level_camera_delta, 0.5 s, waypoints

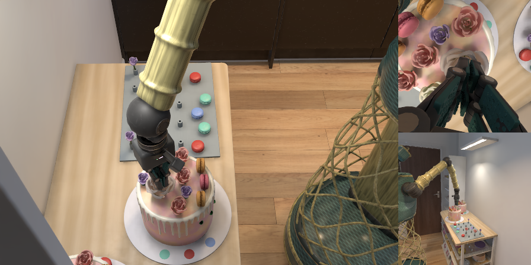R -98 929 559, 1 100 -1, -86 1 -51, 2. Camera 1169, 0 80 60, 100 0 0

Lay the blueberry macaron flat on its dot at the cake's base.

R522468538500500500545
